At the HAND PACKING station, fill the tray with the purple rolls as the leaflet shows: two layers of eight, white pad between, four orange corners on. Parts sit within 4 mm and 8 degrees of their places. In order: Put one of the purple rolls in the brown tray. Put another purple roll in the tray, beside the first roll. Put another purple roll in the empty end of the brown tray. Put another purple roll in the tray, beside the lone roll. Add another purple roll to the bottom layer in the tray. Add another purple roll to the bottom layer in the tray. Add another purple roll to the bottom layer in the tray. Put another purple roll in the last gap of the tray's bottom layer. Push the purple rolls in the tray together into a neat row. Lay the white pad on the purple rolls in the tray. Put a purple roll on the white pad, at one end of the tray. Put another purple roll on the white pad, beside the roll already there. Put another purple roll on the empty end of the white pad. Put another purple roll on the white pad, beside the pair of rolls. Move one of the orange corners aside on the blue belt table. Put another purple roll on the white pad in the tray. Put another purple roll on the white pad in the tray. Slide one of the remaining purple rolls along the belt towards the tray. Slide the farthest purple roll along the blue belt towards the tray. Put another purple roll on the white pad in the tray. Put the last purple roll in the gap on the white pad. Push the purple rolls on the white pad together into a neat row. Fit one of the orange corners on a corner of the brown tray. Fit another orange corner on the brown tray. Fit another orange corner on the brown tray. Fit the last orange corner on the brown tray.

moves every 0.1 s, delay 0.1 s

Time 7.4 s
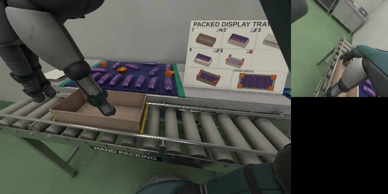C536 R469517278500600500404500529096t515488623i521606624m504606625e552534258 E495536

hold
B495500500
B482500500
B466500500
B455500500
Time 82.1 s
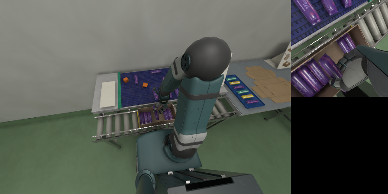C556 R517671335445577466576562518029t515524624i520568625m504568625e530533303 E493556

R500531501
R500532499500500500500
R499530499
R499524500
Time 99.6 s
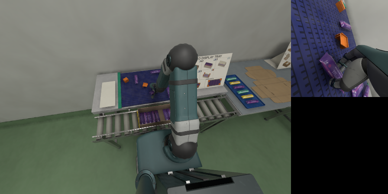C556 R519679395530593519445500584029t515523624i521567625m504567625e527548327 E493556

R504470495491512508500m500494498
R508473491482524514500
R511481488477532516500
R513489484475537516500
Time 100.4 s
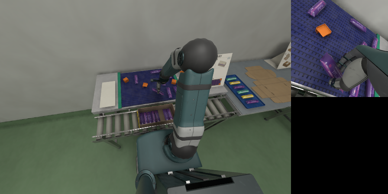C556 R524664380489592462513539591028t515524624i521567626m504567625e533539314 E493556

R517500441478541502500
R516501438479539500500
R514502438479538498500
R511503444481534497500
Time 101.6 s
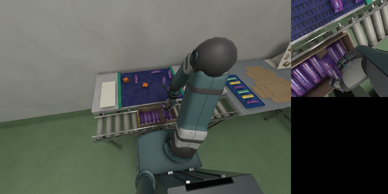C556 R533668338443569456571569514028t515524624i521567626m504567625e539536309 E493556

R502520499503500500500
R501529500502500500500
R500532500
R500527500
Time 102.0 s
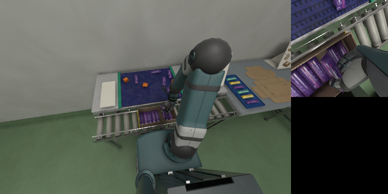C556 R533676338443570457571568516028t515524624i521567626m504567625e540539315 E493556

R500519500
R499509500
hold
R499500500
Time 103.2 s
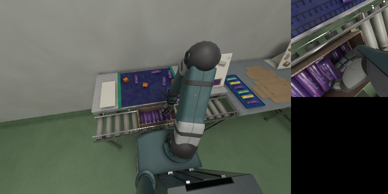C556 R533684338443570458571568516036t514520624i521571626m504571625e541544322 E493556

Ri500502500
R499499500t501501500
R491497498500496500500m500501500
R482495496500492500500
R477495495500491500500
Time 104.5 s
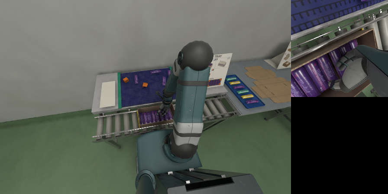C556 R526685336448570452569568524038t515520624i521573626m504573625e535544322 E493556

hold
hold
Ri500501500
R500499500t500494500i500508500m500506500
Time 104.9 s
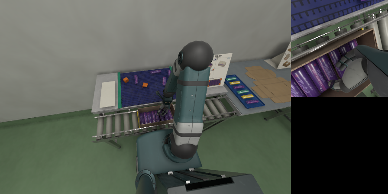C556 R526685336448570452569568524038t515520624i521573625m504573625e535544322 E493556

R498496500t500482500i500522499m500518500
R497492499500499500500t500476500i500533497m500522500
R498482499i500533496m500518500
R500472500500500500500i501529495m500510500
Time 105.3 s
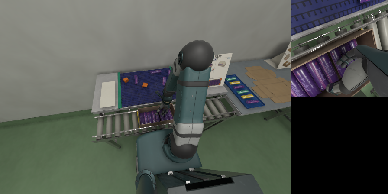C556 R525683336448570451569568524066t515505625i521585626m504589626e534543320 E493556

R498463500501501500500i500514496
R490459498502502498500i500495502
R469471493504506496500i500487504
R448488490507510495500i500487504
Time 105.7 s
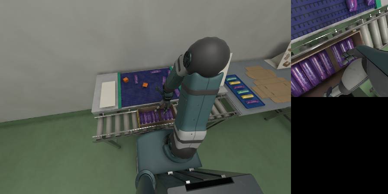C556 R523668336448572454570567525095t515495624i521611621m504598626e533534305 E493556

R439497489509512496500
R440500488510512498500
R443501488510513500500
R447500490509514502500
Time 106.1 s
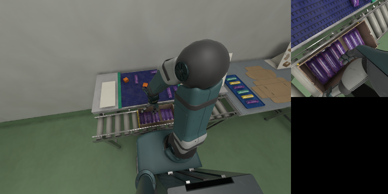C556 R497665331447580472578559521088t515495624i521599625m504598626e523530294 E493556

R458500493506512503500
R471501495504508503500
R485501498502505502500
R495500499501502501500
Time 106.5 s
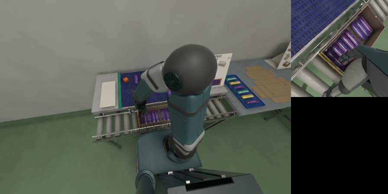C556 R478665328441580489579560513088t515495624i521598625m504598626e517531291 E493556

hold
hold
R500512501500499500500
R499525501
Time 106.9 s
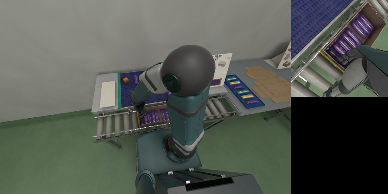C556 R476665328440580491579560512088t515495624i521598625m504598626e516531291 E493556

R497531500500499500500
R498530499
R499524499
R500516500
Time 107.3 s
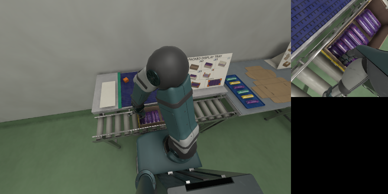C556 R476677328441580490579560513088t515495624i521598625m504598626e507537300 E493556

R502508500
R504502500500501500500
R505500501
R505500501500501500500
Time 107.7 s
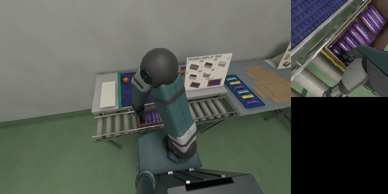C556 R476682328441580490579560513088t515495624i521598626m504598626e504539304 E493556

R502499500
R499498500
R496498499500499500500
R494500499500498500500
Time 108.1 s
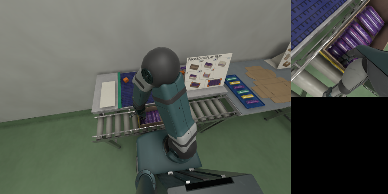C556 R477681328441580491579560512088t515495624i521598626m504598626e505539304 E493556

R496503500
R500504500
R502502500500501500500
R503501500
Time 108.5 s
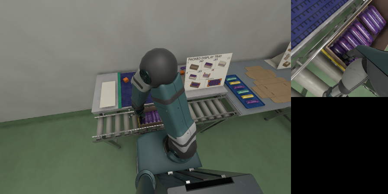C556 R476682328441580490579560514088t515495624i521598626m504598626e504540304 E493556

R504501501500501500500
R504500501500501500500
hold
Rm500503499
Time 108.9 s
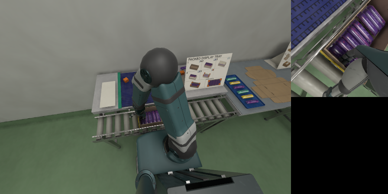C556 R477682328441580491579560512087t515495624i521597626m504597626e505540304 E493556

hold
hold
R499500499i500501500m501503500
R498498499500499500500
R499493500m500503500
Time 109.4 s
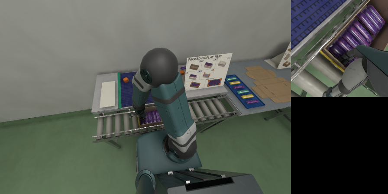C556 R477682328441580490579560512088t515495624i521598626m504598625e504540304 E493556

R500487500m500501500
R502480500500501500500m499499500
R503473501
R506465502500499500500
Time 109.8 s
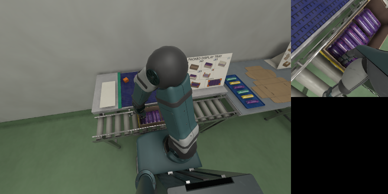C556 R477675328441580491579560512089t515495624i521599626m504600625e508536300 E493556

R511461502500495500500m500499500
R520474504500484500500
R529490507500473500500
R531499509500469500500
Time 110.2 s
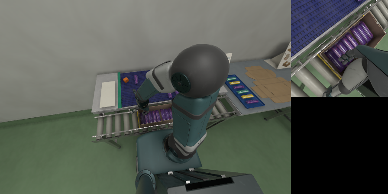C556 R484662330443580481576560526088t515495624i521599626m504599625e520529289 E493556

R532501509500467500500
R532502507500466500500
R531502507500466500500
R530502508500466500500
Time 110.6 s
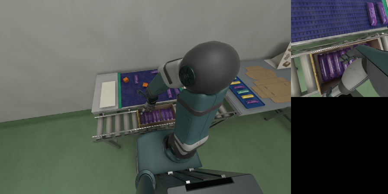C556 R499663332459580456554560559088t515495624i521599626m504599625e525529291 E493556

R530502507500465500500
R530501506500464500500
R530501506500463500500
R530501505500462500500
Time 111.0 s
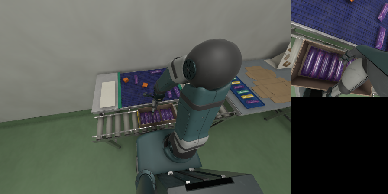C556 R513663334487580441517560578088t515495624i521599626m504599625e529530294 E493556

R530501505500461500500
R530501505500460500500
R530502504500460500500
R530502503500461500500
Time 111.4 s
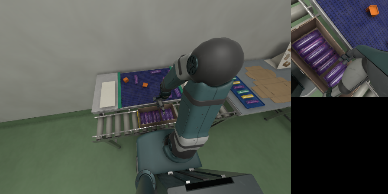C556 R528664336522580444470560574088t515495624i521599626m504599625e532531297 E493556

R530501503500461500500
R531501503500460500500
R531501503500460500500
R531501502500462500500
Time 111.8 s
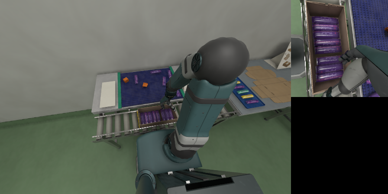C556 R542665339550580467434560545088t515495624i521599626m504599625e535531298 E493556

R532501502500462500500
R531501502500464500500
R529501502500468500500
R523501501500475500500
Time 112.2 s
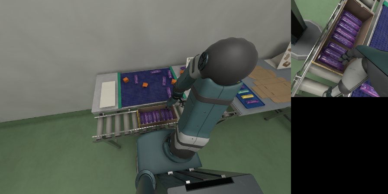C556 R556665341560580498420560504088t515495624i521599626m504599625e539531298 E493556

R516500501500483500500
R508500500500491500500
R502500500
hold
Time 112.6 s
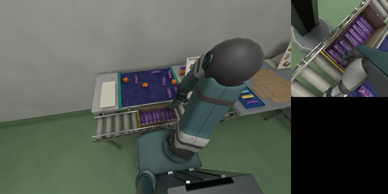C556 R562665341559580511421560486088t515495624i521599626m504599625e542531298 E493556

R500500500500500500500
R500500500
R500502500
R500512500
R501524501
R502530501500501500500
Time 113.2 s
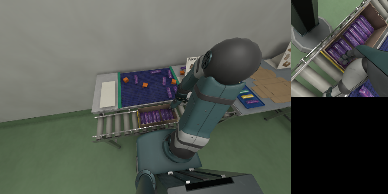C556 R562667341559580511421560486088t515495624i521599626m504599625e542532300 E493556

R502531501
R502525500
R501517500
R499508500
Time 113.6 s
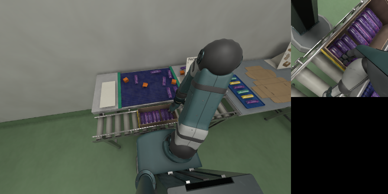C556 R563680341559580510421560487088t515495624i521599626m504599625e546539313 E493556

R497502499500499500500
R496501499
R496500499500499500500i500503499m500503500
R499498499
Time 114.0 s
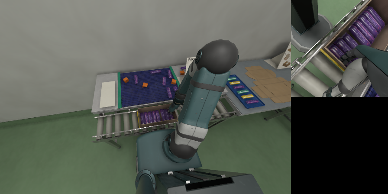C556 R562682342559580511421560486086t515495624i521596626m504596625e546540315 E493556

R501497500500500500500i500504498
R503499500500501500500i500502499m500502500
R504501501i501500500m501500500
R503502501500501500500i500499501m500499500
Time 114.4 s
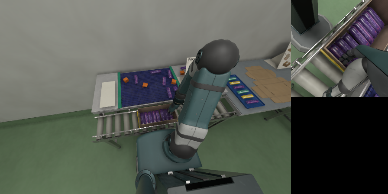C556 R563681341559580511421560486089t515495624i521599625m504599625e546539314 E493556

R500502500
R497501499500499500500
R496500499
Rm500501500
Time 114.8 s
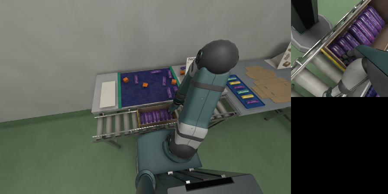C556 R563682341559580510421560486088t515495624i521598626m504597625e546540315 E493556

R499500500
Rm500502500
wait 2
R501500500
R503498501
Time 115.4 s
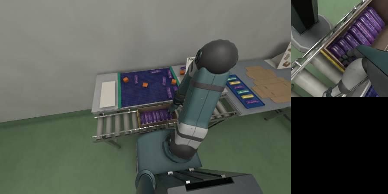C556 R562682341559580511421560486088t515495624i521598626m504598625e546540315 E493556

R502493501m500502500
R500488500m500501500
R498483499m500499500
R497478499
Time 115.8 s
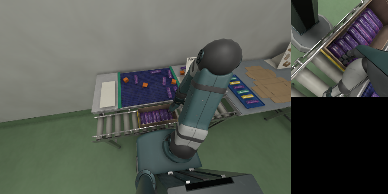C556 R563678341559580511421560486089t515495624i521598626m504599625e545538312 E493556

R497472499500499500500
R497468499
R497472499500499500500
R498480500499499500500
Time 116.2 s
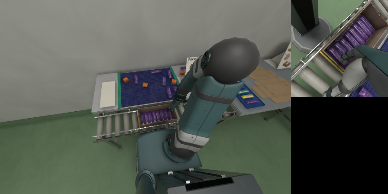C556 R561666341559580512422560485088t515495624i521598626m504598625e542532300 E493556

R499490500
hold
R500500500500500500500
hold
R500500501500501500500t500495499i500505499m500506500
R497500502500509500500t500493499i500507499m500508500
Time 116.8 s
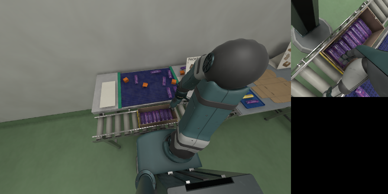C556 R561662341559580512422560484088t515495624i521598626m504598625e540530294 E493556

R494499504500518500500i500507499
R492498508500529500500
R491498510500538500500
R490498511500543500500
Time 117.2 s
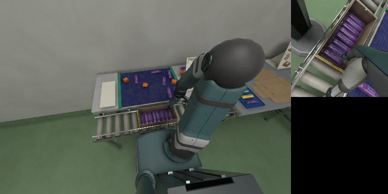C556 R558661342560580496420560505096t515488623i521605624m504606625e540530296 E493556

R490497510500545500500
R491497510500546500500
R492498510501547500500
R492499509500548500500
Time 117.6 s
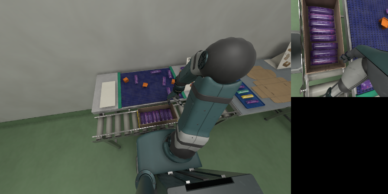C556 R554660346544580459441560554096t515488623i521604625m504606625e540532300 E493556

R492499508500547500500
R493499507501547500500
R493499506501547500500
R493500506500547500500
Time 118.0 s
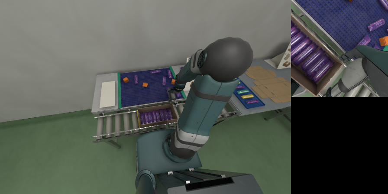C556 R549660348506580440492560579096t515488623i521604625m504606625e541533302 E493556

R492500506500547500500
R492500505500547500500
R492500503500547500500
R491501503500545500500
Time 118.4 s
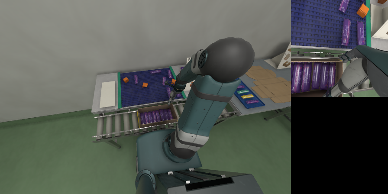C556 R544660351465580451546560565096t515488623i521604625m504606625e541532301 E493556

R490502503500544500500
R490502503500544500500
R489502503500543500500
R488502503500542500500
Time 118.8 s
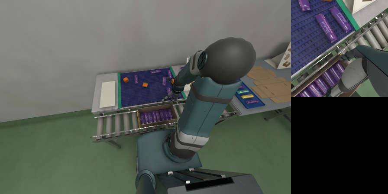C556 R539660354442580483577560522096t515488623i521604625m504606625e539531299 E493556

R488502503500542500500
R488503502500541500500
R487504503500540500500
R486504504500539500500
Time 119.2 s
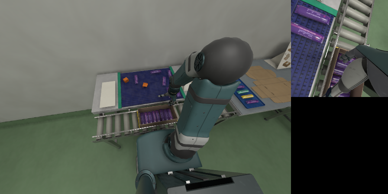C556 R533662357444580521575560472096t515488623i521604625m504606625e537531298 E493556

R486504504500538500500
R486504503500538500500
R487503503500535500500
R490503503500527500500
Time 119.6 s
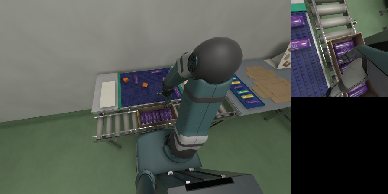C556 R528663359465580549547560435096t515488623i521604625m504606625e533532300 E493556

R494502503500518500500
R497501502500509500500
hold
hold
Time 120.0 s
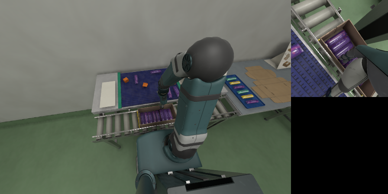C556 R525664361480580557526560424096t515488623i521604625m504606625e531532302 E493556

hold
R500512500
R500525501
R500531502
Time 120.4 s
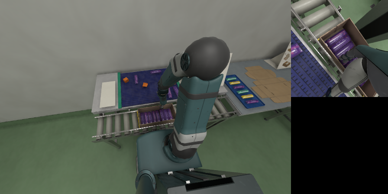C556 R525668361480580557526560425096t515488623i521604625m504606625e530533304 E493556

R500530502
R500524501
R500517500
R501508499
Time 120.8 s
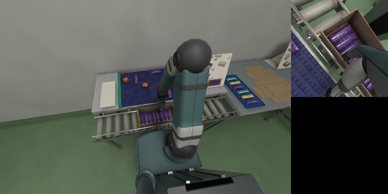C556 R525680362480580557526560424096t515488623i521605625m504606625e529540315 E493556

R501502498
R501500496
R500500496
hold
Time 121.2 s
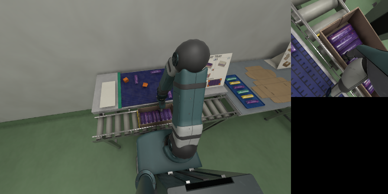C556 R526681361480580557526560425096t515488623i521604625m504606625e529541317 E493556

hold
hold
R500498501
R500496502
R500493502
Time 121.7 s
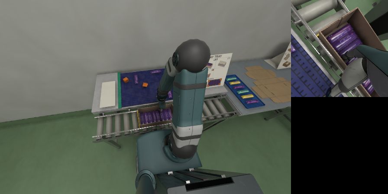C556 R525680361480580557526560425096t515488623i521604625m504606625e529540316 E493556

R501488500
R501480498
R501473496
R502465494500497500500
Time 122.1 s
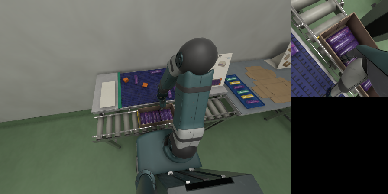C556 R526674360480580557526560425096t515488623i521604625m504606625e530537311 E493556

R504462492499492500500
R509475487498480500500
R513491484497468500500
R515499484497463501500
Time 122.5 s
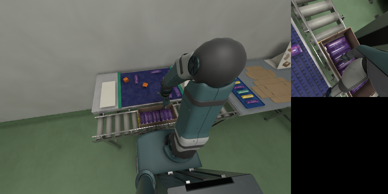C556 R528661355468581550542559431096t515488623i521604625m504606625e532530297 E493556

R514500483497463502500
R513500483497463502500
R513501483497463503500
R513501484498463503500
